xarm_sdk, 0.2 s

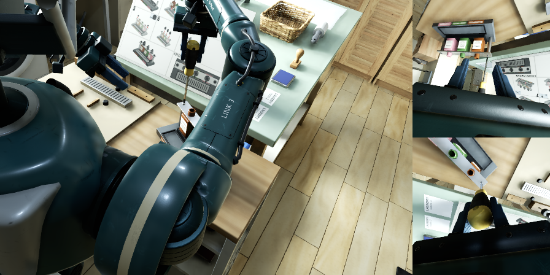R 577 -39 1078, -2 0 -100, -37 93 0, 33. L 453 96 1020, 35 -62 -70, 87 50 0, 45. Base. Camera -165 -300 1536, 71 16 -69, 37 -91 16
right.set_servo_cartesian([577.0, -38.9, 1078.0, 179.9, -1.0, -158.4])
right.set_gripper_position(254)
left.set_servo_cartesian([453.3, 95.9, 1020.0, -179.9, 45.6, 119.8])
left.set_gripper_position(351)
base.move(0.0, 0.0, 0.0)

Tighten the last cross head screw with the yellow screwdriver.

right.set_servo_cartesian([577.6, -39.7, 1072.0, 179.9, -0.9, -158.4])
right.set_gripper_position(3)
left.set_servo_cartesian([453.1, 96.0, 1020.0, -179.9, 45.6, 119.8])
base.move(0.0, -0.1, 0.0)
